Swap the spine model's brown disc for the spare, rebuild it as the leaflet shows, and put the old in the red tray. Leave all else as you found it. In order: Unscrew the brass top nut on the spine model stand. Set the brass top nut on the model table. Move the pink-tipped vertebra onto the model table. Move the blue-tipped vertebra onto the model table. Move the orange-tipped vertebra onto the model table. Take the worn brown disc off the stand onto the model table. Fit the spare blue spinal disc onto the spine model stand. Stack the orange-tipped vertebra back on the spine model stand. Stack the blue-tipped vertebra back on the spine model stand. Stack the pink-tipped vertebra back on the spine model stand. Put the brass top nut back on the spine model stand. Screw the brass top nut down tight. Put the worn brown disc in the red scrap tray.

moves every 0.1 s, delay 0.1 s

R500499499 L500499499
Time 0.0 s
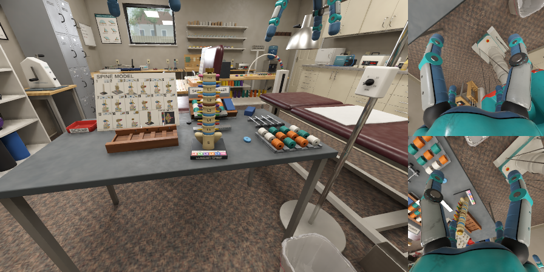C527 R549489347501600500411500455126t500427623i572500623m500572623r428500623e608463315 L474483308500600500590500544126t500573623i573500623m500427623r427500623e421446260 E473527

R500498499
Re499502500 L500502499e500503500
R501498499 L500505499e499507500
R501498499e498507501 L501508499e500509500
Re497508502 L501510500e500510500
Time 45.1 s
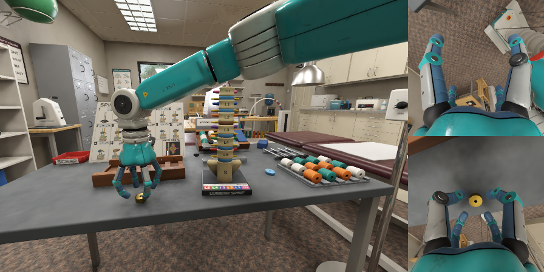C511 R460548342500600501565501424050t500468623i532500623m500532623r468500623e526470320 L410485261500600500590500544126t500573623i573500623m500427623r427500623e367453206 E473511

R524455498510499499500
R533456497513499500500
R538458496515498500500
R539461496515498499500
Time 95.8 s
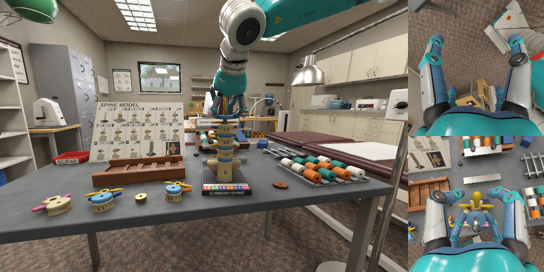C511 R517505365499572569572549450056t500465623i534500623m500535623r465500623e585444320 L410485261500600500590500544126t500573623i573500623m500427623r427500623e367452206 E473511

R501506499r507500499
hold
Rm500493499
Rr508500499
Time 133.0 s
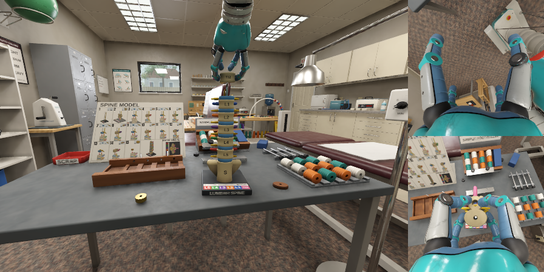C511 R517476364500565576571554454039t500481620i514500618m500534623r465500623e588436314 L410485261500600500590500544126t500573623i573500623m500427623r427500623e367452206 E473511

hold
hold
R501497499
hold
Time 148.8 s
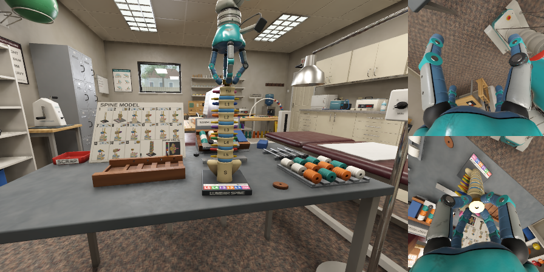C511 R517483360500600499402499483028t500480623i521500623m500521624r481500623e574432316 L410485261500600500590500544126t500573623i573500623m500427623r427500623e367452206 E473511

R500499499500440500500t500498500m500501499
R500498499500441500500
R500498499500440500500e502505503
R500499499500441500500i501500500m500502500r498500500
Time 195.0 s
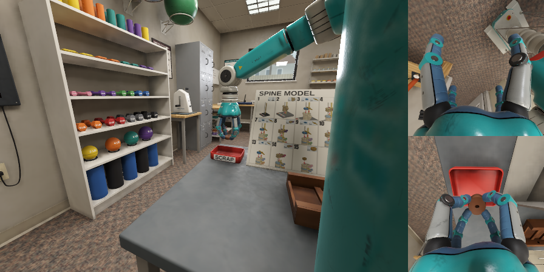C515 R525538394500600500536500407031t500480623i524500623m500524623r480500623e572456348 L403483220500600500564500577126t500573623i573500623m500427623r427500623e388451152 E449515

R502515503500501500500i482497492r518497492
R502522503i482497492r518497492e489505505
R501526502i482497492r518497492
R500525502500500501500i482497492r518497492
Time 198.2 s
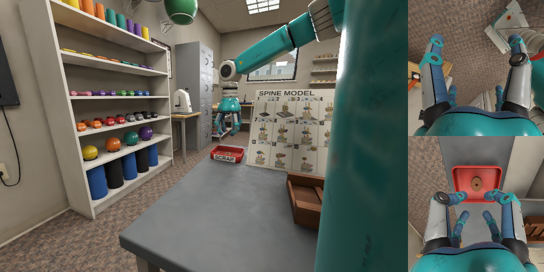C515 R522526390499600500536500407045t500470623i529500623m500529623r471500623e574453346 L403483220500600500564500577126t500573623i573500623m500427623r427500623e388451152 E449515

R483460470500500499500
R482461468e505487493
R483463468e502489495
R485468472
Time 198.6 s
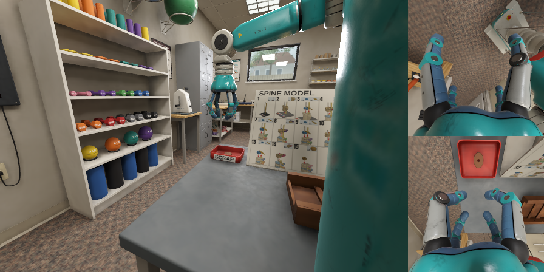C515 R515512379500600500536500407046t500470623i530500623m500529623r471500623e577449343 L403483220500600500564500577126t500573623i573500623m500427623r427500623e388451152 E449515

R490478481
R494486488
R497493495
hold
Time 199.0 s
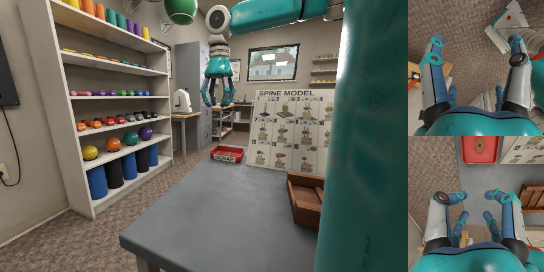C515 R512505373500600500536500407046t500470623i530500623m500529623r471500623e577447343 L403483220500600500564500577126t500573623i573500623m500427623r427500623e388451152 E449515

hold
hold
hold
hold
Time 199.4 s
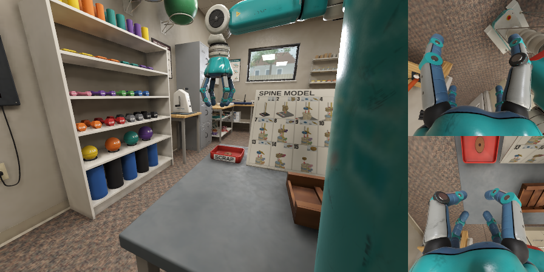C515 R512505373500600500536500407046t500470623i530500623m500529623r471500623e577447343 L403483220500600500564500577126t500573623i573500623m500427623r427500623e388451152 E449515

R500500499
hold
hold
R501499500
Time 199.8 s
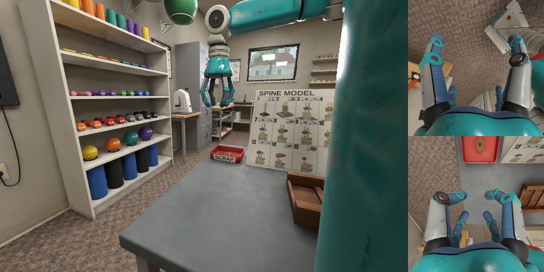C515 R512506373500600500536500407046t500470623i530500623m500529623r471500623e577447343 L403483220500600500564500577126t500573623i573500623m500427623r427500623e388451152 E449515

hold
hold
hold
hold
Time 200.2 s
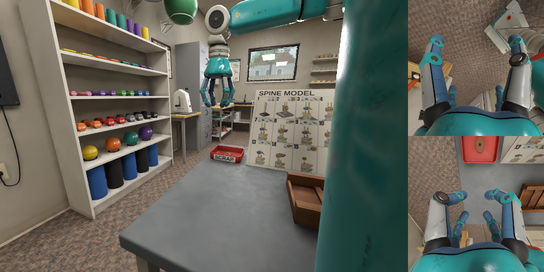C515 R512506373500600500536500407046t500470623i530500623m500529623r471500623e577447343 L403483220500600500564500577126t500573623i573500623m500427623r427500623e388451152 E449515

hold
hold
hold
hold
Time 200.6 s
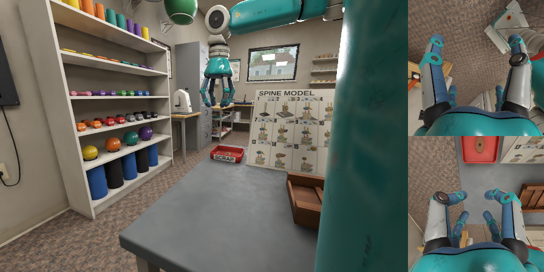C515 R512506373500600500536500407046t500470623i530500623m500529623r471500623e577447343 L403483220500600500564500577126t500573623i573500623m500427623r427500623e388451152 E449515

hold
hold
hold
hold
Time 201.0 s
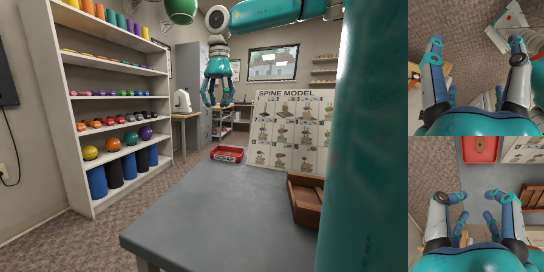C515 R512506373500600500536500407046t500470623i530500623m500529623r471500623e577447343 L403483220500600500564500577126t500573623i573500623m500427623r427500623e388451152 E449515

hold
hold
hold
hold
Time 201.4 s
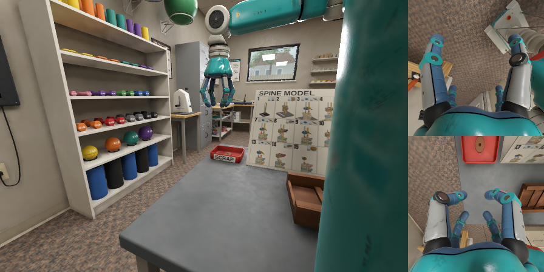C515 R512506373500600500536500407046t500470623i530500623m500529623r471500623e577447343 L403483220500600500564500577126t500573623i573500623m500427623r427500623e388451152 E449515

done
